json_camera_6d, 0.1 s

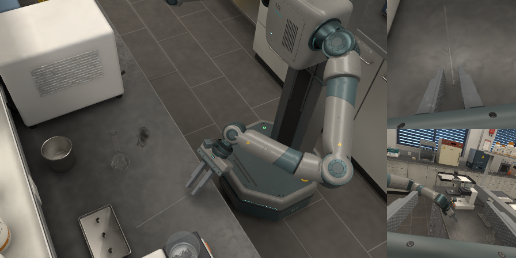R 32 -516 1434, 16 86 -49, -98 8 -17, 128. L -3 210 1443, -55 77 34, -59 -64 49, 26. Camera 2195, 1 -62 -78
{"right": {"position": [0.032, -0.516, 1.434], "rotation": [0.104, -0.511, -0.853, -0.982, 0.083, -0.170], "gripper": 0.128}, "left": {"position": [-0.003, 0.210, 1.443], "rotation": [-0.595, -0.072, -0.801, -0.590, -0.638, 0.495], "gripper": 0.026}}

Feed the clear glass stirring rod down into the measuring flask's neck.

{"right": {"position": [0.032, -0.516, 1.434], "rotation": [0.105, -0.511, -0.853, -0.982, 0.083, -0.171], "gripper": 0.128}, "left": {"position": [-0.003, 0.219, 1.454], "rotation": [-0.597, -0.074, -0.799, -0.588, -0.637, 0.499], "gripper": 0.026}}
